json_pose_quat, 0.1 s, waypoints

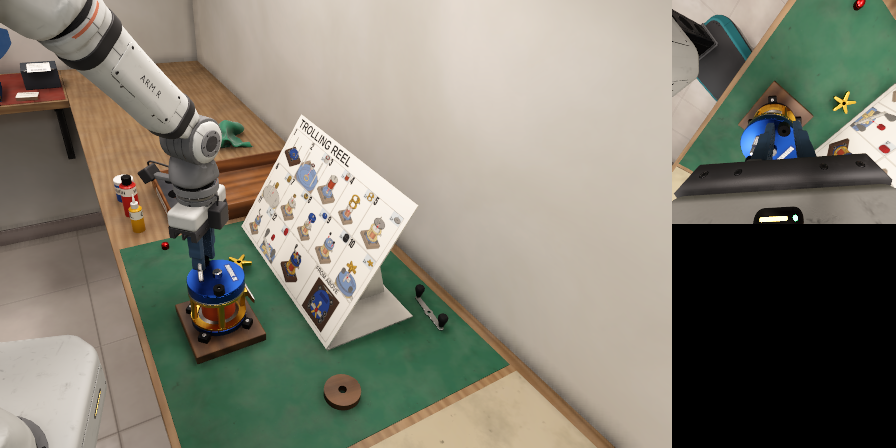R 328 310 933, 0 0 -100, 46 89 0, 26. Base. Camera 365 -365 1450, 23 80 -55, 97 -23 7
{"arm": {"position": [0.328, 0.310, 0.933], "rotation": [0.002, -0.235, -0.972, 0.002], "gripper": 0.026}, "base": [0.000, 0.000, 0.000]}

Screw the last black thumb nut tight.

{"arm": {"rotation": [0.000, -0.125, -0.992, 0.000]}, "base": [-0.001, 0.000, 0.000]}
